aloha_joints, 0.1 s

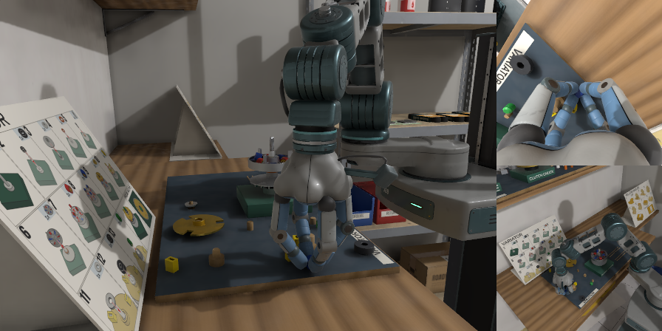R joints 21 -71 32 92 0 56 51, 490 267 895, 0 0 -100, 100 -3 0, 12, tips 0 -15 157, 14 0 158, 0 16 158, -15 0 157. Torso joints 571. Base. Camera 693 725 1154, -23 -94 -24, -97 24 -2
[0.370, -1.242, 0.558, 1.603, 0.003, 0.983, 0.895, 0.08, 0.000, -0.015, 0.157, 0.014, 0.000, 0.158, 0.000, 0.016, 0.158, -0.015, 0.000, 0.157, 0.571, 0.000, 0.000, 0.000]

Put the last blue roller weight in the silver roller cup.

[0.354, -1.194, 0.552, 1.553, 0.002, 1.038, 0.863, 0.00, 0.000, -0.011, 0.155, 0.008, 0.000, 0.155, 0.000, 0.009, 0.154, -0.010, 0.000, 0.155, 0.571, 0.000, 0.000, 0.000]
